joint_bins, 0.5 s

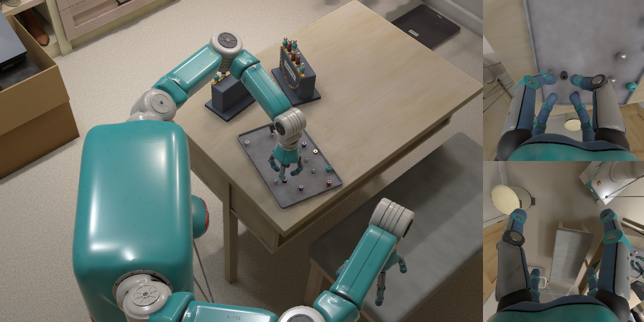R joints 98 46 -71 76 -78 100 142, 528 -178 301, 0 0 -100, 0 100 0, 126, tips 0 -73 123, 72 0 123, 0 72 123, -72 0 123. L joints 64 69 -74 114 -99 76 126, 409 298 62, 0 -1 -100, 40 92 0, 32, tips 0 23 123, 23 0 123, 0 -23 123, -23 0 123. Torso joints 446. Base. Camera 173 -791 1514, 6 61 -79, 100 -8 1

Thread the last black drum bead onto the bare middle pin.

128 128 128 128 128 128 128 255 128 128 128 128 128 128 128 128 128 128 128 128 122 123 125 122 121 123 125 45 128 123 128 124 128 128 128 133 128 132 128 128 128 128 128 128
